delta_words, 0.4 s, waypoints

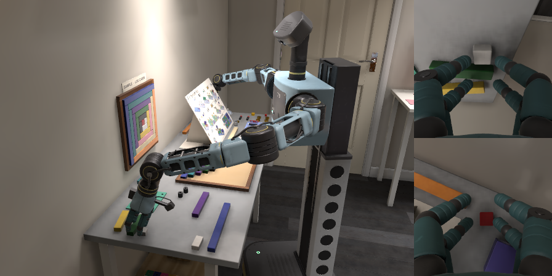R -51 624 1944, -56 83 -8, -15 0 99, 28, tips 19 -22 131, 19 22 131, -19 22 131, -19 -22 131. L -226 643 851, -31 95 6, -18 0 -98, 28, tips 18 22 131, 19 -22 131, -19 -22 131, -19 23 131. Base. Camera 675, -1 38 92, 100 1 0

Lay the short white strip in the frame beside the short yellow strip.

R up 1 close 1t500500500i500500500m500500500r500499500 L down 7 tipaway 0 close 2t500498500i500502500m500502500r500498500 B500500500
